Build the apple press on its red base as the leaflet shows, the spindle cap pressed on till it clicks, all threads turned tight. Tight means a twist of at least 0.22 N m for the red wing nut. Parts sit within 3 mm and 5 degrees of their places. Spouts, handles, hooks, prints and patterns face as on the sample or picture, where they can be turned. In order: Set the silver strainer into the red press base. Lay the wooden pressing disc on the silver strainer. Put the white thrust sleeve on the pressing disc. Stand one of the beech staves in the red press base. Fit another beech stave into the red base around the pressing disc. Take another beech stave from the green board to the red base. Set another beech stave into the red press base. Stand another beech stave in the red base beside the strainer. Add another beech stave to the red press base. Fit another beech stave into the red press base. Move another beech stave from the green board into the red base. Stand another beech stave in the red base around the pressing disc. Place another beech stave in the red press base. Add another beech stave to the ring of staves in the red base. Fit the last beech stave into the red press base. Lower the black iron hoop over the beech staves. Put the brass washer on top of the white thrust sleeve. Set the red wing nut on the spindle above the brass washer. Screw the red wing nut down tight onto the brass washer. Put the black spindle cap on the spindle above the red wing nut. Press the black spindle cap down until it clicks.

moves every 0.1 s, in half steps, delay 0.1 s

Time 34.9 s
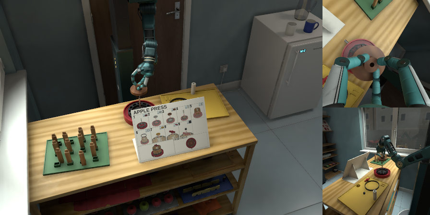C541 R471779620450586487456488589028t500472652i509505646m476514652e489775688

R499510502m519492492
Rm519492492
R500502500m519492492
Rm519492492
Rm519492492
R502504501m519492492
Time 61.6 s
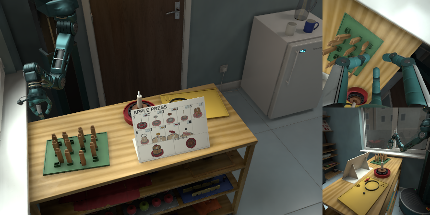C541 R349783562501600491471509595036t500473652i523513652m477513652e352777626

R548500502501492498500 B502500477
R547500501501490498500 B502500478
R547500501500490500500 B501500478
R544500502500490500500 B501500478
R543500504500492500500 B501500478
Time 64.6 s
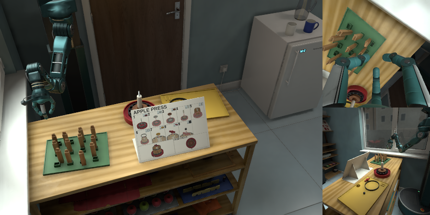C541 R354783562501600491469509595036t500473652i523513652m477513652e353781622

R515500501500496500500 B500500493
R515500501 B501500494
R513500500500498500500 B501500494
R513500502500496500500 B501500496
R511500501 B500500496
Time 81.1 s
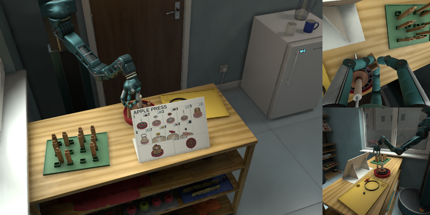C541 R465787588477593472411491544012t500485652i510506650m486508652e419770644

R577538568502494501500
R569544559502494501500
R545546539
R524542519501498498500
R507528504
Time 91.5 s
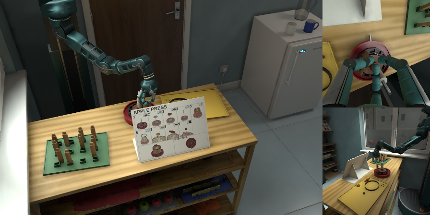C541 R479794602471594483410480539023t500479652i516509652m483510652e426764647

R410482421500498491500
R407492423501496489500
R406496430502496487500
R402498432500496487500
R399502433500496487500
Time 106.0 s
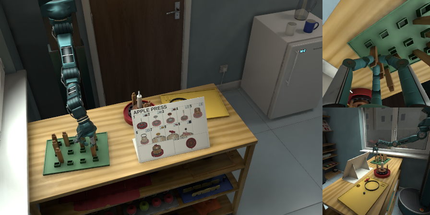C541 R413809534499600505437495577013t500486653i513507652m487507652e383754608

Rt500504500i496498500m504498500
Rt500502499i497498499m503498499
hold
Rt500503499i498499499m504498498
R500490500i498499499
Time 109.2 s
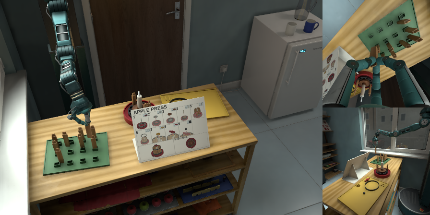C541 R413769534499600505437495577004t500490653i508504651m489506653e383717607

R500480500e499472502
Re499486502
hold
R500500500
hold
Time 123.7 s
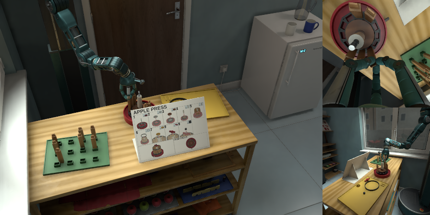C541 R458798615497599484423487438004t500488652i507504651m490506652e396754655

R500510500501500498500
hold
hold
hold
hold
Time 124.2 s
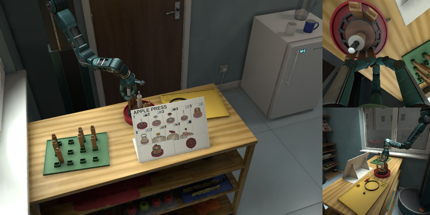C541 R458800615498599484423488438004t500489652i507504651m490506652e396754655

R500514500
R500524500
R497530501
R497532501
hold
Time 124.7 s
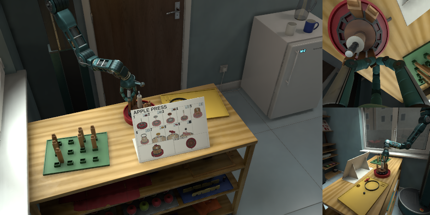C541 R458804615498599484423488438004t500489651i507504651m490506652e395754655

R500516500
hold
R498512499
R498510499m503498499
R498500499t500499501i502501501m501499500
R498484499t500496501i505503501m498501500
R497462496t500495501i507504502m496502501
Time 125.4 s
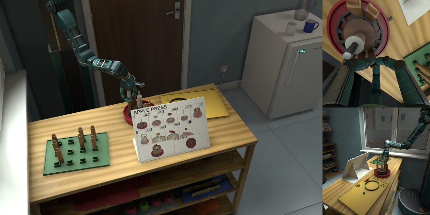C541 R458803615498599484423488438007t500487652i509505651m489506652e395755655

R494444490501502498500t500496500
R473446464504508497500
R451458437506512496500t500499500
R436472418510516494500
R433480416513520493500
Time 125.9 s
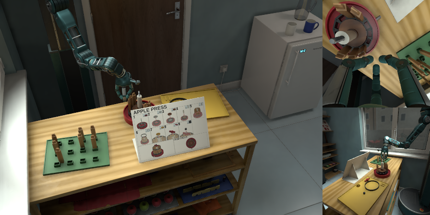C541 R450792604500599488418493443016t500483652i514508653m486508653e393752648

R427488418513526491500
R424496421514528489500
R421506426513528487500
R420512428511528488500
R420516428509526487500
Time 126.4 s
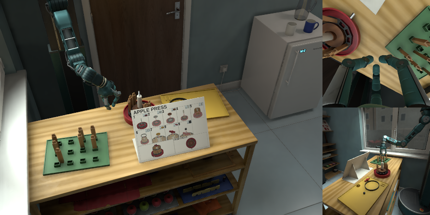C541 R431792584508600500407508464016t500483652i514508653m486508653e382750637

R423518427508524488500
R426518429507520490500
R433518437505518494500
R452518453503512495500
R472520472
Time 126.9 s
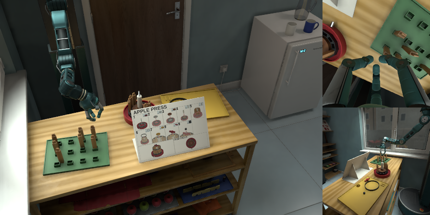C541 R414796568517598504403517481016t500483652i514508653m486508653e373745627

R488512487498502499500
hold
hold
R502516501
R502530501
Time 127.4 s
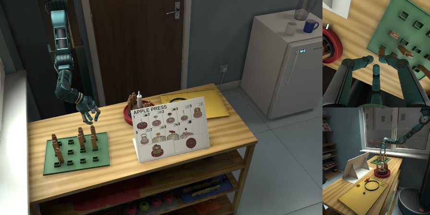C541 R412799566518598503403518482016t500483652i514508653m486508653e372744626

R502540501
R502540501501498503500
R502538501
R500530500500500500500
R500518500
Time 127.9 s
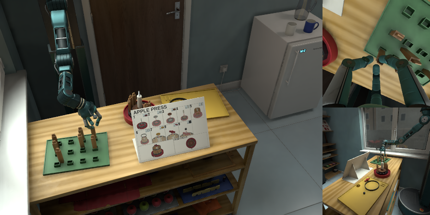C541 R412808566517599504403517482016t500483652i514508653m486508653e373742625

hold
hold
hold
Rt500505500i495497500m505497500
hold
Rt500505500
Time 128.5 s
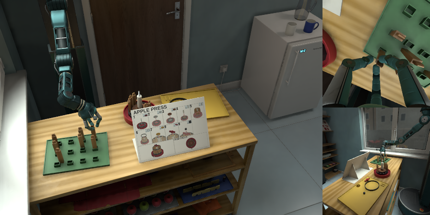C541 R412809566517599503403517482012t500486652i512507653m488507653e373742625

Rt500502499i496497498m504497498
R500490500t500502499i495497497m505497497
R500472500t500501500i498499499m502499499
R505448507
R512426522m503498499
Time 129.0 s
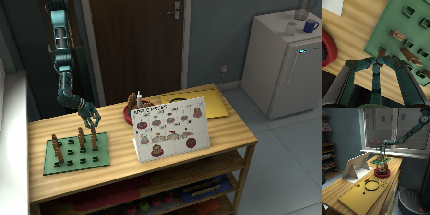C541 R412805566517599503403517482006t500490652i510506653m489506653e372744626

R525422544i497498499
R538430566
R548446583i496498498
R553458590m504498498
R554468592
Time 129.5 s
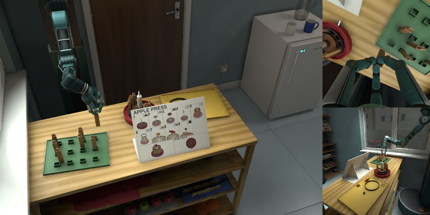C541 R421788581517599503403517482006t500490652i510506653m490506653e375753639

R555476595500502500500i496498498
R555482595i495497497m505497497
R558486594
R560488593
R560490593501502498500
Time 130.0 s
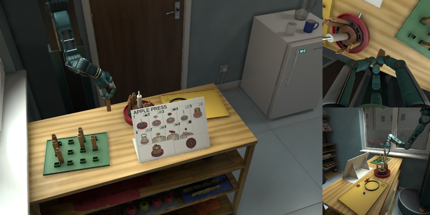C541 R435783606517599502403517483006t500490652i510506653m490506653e379760653

R562494594i494497497m506497497
R564498591
R567502588500502500500
R572504584i493496496m506496496
R578510576501502498500m507496496
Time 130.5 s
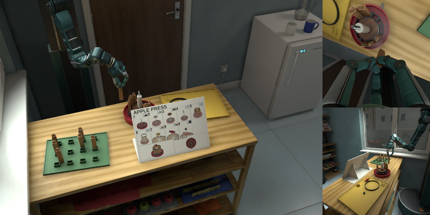C541 R451782629517599502403517485006t500490652i510506653m490506653e383762664

R586518564501502498500
R587532537
R579546504500502500500i492495496m508496496
R556554483
R530548481501502498500
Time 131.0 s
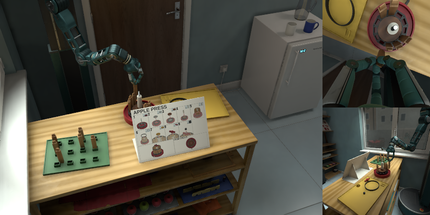C541 R472790639516599502402516486006t500490652i510506653m490506653e392759666

R509534487i491495495m509495495
R501516494
hold
hold
Ri490495494m510494494
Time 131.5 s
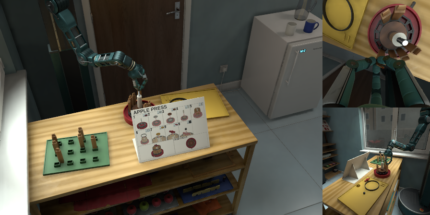C541 R474796638517598502402517487006t500490652i510506653m490506653e392759666

hold
R496504494
R493510487498502499500i490494494m511494494
R492516485
R496516491i489494494
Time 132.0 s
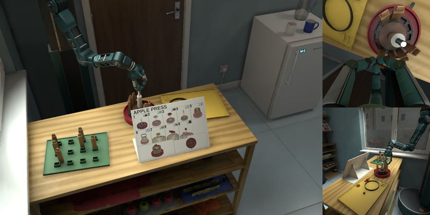C541 R474797636518598502402518488006t500490652i510506653m490506653e391760666

R499512497
R502510501i489493493m512493493
R500508500
Ri488493493
hold
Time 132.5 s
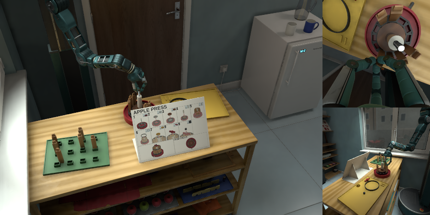C541 R473800635518598501402518488006t500490652i510506653m490506653e391760666

R500504500m513493493
Ri487493492
R500510500t500504501i495497498m504498498
R499520502500498500500t500504500i498499499m502499499
R499528502t500505500m501499499
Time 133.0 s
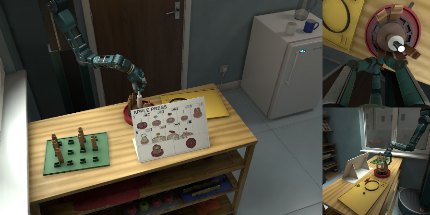C541 R473801635518598501402518487004t500493653i510506653m490506653e391760666

R497532501t500501499i495497498m504497498
R497530501499500502500
hold
R499516502
hold
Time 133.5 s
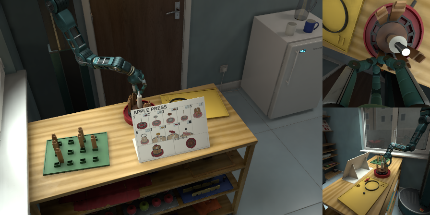C541 R473804635518598500403518487004t500493652i510506653m489506653e390760666

hold
R497508501t500500499i496498498m504498498
R497500501t500496500i499500499m501500499
R500498500t500492500i503502499m497501499
Rt500492501i504502500m496502500
Ri504503500
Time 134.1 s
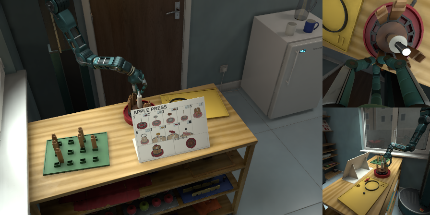C541 R473804635517598501402517487012t500486652i512507652m488507652e390760666

hold
Rt500499500
R500500500
R500498500
R496480498
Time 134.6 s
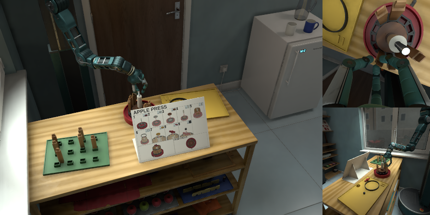C541 R473803635517598501402517487017t500484653i515509652m486508653e390760666

R490462493
R461456476496506503500
R430462456495512506500
R408472442492516507500
R405478436491518509500
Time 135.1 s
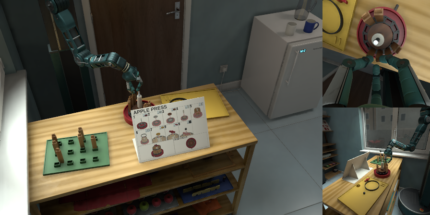C541 R461794627515599496401515493017t500484653i515509652m486508653e385762665

R404484433492520512500
R405488431492520512500i499500500
R407494431491522513500
R407500428491524513500
R409504427492524516500
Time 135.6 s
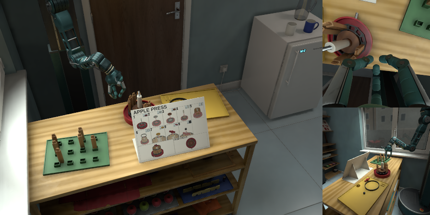C541 R437792609504599487401505511017t500484653i514508652m486508653e378763664

R410506425492524516500
R414510423492526516500
R415512421492526516500
R415514421492526516500
R415514419494526517500
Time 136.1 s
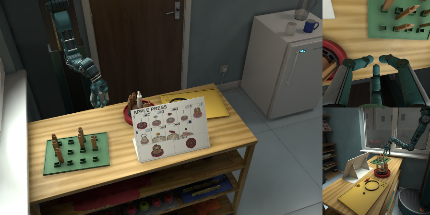C541 R414794589487597482406494533016t500484653i514508652m486508653e375762658

R418514418494526517500
R419512416494526517500
R419510416495526518500
R420508415495524518500
R420506415496522516500
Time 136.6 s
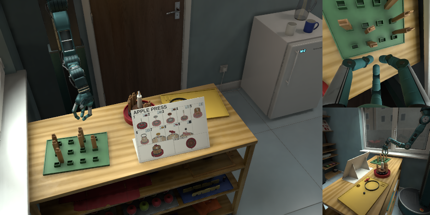C541 R392797567468593483418482554016t500484653i514508652m486508653e374758646

R418504414497522514500
R418498414497522514500
R420494415497520514500
R423492418498518513500
R428492425499516511500
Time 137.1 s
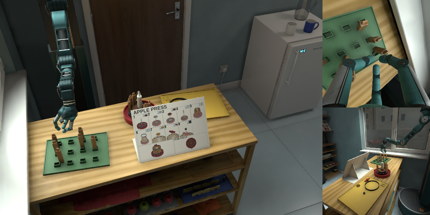C541 R371797545454588489432473568016t500484653i514508652m486508653e372746628

R444498442501510507500
R464506464500506504500
R485508486
hold
R502498501
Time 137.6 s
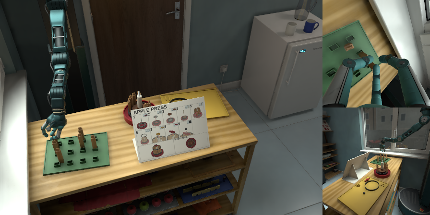C541 R363797537450586492437470572016t500484653i514508652m486508653e370737619

hold
hold
hold
R500516500
R500530500
R500540500
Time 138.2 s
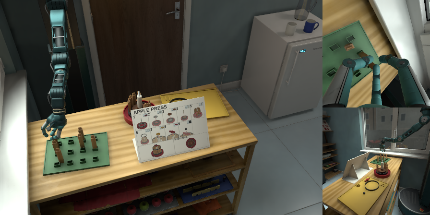C541 R363799537450587492437470572016t500484653i514508652m486508653e370737619

R501540498
R502540501
R502532501
R500518500
hold
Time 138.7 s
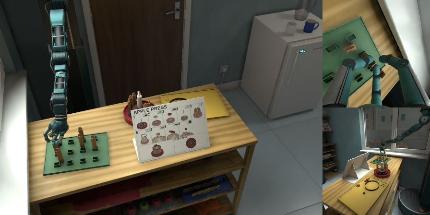C541 R363808537450586492437470572016t500484653i514508652m486508653e371733616

hold
hold
Rt500505500i496498500m505497500
hold
Rt500505500i496497500
Rt500503498i497498498m504498498
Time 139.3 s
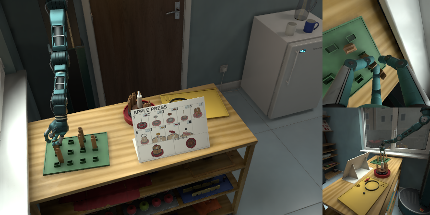C541 R363809537451587492437471572009t500488653i511507653m489506653e371734616

R500490500
R500472500t500503499i497499499m504498498
R507446504500496500500
R522424514500488500500
R543416526500478500500
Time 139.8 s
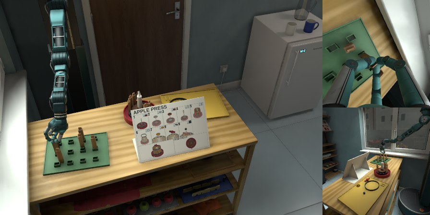C541 R364801537451587491436471571005t500489652i508504651m490506653e371739621

R561418535502470501500
R576426541502464501500
R584434543502460501500
R587444544502460501500
R590448543502460501500
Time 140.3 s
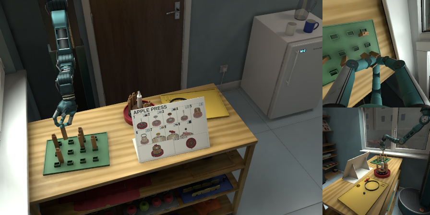C541 R381782547456587477418471549005t500489653i508504651m489506653e376747630

R593452543502460501500
R595456543502460501500
R595460546501462498500
R595462546501462498500
R595464546501460498500
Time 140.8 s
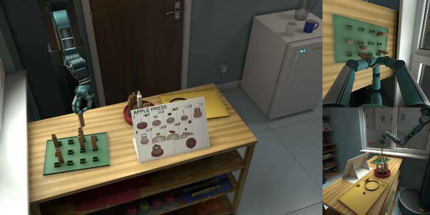C541 R405771558466587463406470517005t500489653i508504651m489506653e384748635

R596466544502460501500
R597470547502460501500
R597474547500460500500
R595476548501460498500
R594478550501462498500
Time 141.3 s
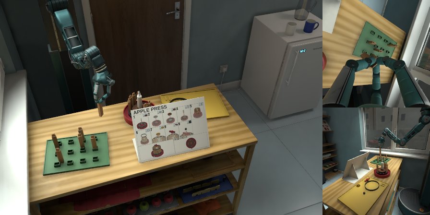C541 R430763570481586454406470483005t500489653i508504651m489506653e394746638

R591482551501462498500
R590488552501460498500
R588492551501460498500
R586496552500460500500
R580500554500460500500
